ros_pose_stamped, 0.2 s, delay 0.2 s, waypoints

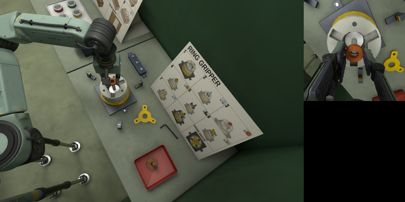R 582 135 157, 0 0 -100, 92 -39 0, 30. Base. Camera 537 -190 760, 24 27 -93, 90 -42 11
pose: {position: {x: 0.5820, y: 0.1353, z: 0.1567}, orientation: {x: 0.833, y: 0.554, z: 0.000, w: 0.001}}
gripper: {position: 0.0299}
base: {forward: 0.0000, left: 0.0000, turn_left: 0.000}

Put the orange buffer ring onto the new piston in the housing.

pose: {position: {x: 0.5813, y: 0.1348, z: 0.1437}, orientation: {x: 0.833, y: 0.554, z: 0.000, w: 0.002}}
gripper: {position: 0.0000}
base: {forward: 0.0002, left: -0.0001, turn_left: -0.001}
